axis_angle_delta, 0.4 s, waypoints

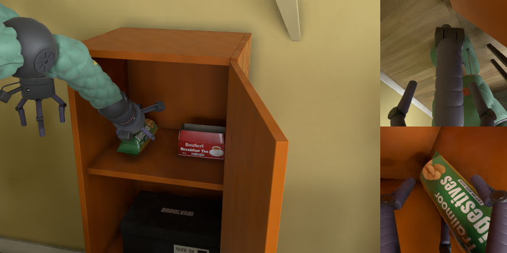R 672 -302 56, 80 2 -60, -28 -87 -40, 88. L 486 -95 111, 0 0 -100, 0 -100 0, 102. Camera -387 -696 521, 90 20 -38, 22 -97 1

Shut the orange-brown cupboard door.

right position: -5.7 -0.8 5.1; rotation: -0.46 0.87 -0.17 0.4; gripper: 8.5
left position: 0.0 0.0 0.0; rotation: -0.50 -0.86 -0.10 0.1
